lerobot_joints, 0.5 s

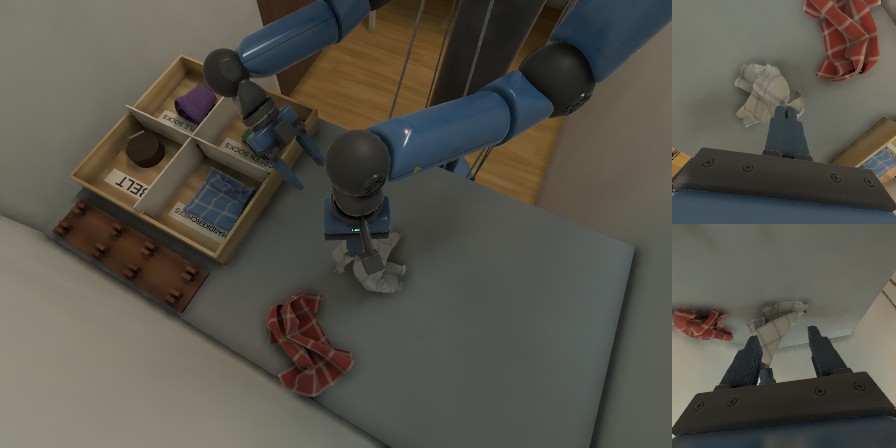R joints 21 -6 100 44 -101 -96, 404 -176 152, 11 69 -71, -99 15 -1, 60. L joints -32 18 86 -6 -100 -119, 502 -14 177, 11 6 -99, 52 -86 0, 2. Torso joints 786. Base. Camera 664 68 731, -30 -22 -93, -50 86 -4
{"right_j1.pos": 21.0, "right_j2.pos": -5.6, "right_j3.pos": 99.6, "right_j4.pos": 44.5, "right_j5.pos": -101.2, "right_j6.pos": -96.2, "right_grip.pos": 63, "left_j1.pos": -31.5, "left_j2.pos": 18.4, "left_j3.pos": 85.5, "left_j4.pos": -6.4, "left_j5.pos": -100.4, "left_j6.pos": -118.8, "left_grip.pos": 2, "t1.pos": 786.2, "forward.pos": 0.0, "left.pos": 0.0, "turn_left.pos": 0.0}

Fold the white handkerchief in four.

{"right_j1.pos": 20.7, "right_j2.pos": -13.7, "right_j3.pos": 107.7, "right_j4.pos": 48.6, "right_j5.pos": -91.9, "right_j6.pos": -86.6, "right_grip.pos": 63, "left_j1.pos": -35.6, "left_j2.pos": 16.0, "left_j3.pos": 95.1, "left_j4.pos": -16.4, "left_j5.pos": -104.0, "left_j6.pos": -117.1, "left_grip.pos": 1, "t1.pos": 786.2, "forward.pos": 0.0, "left.pos": 0.1, "turn_left.pos": 0.0}
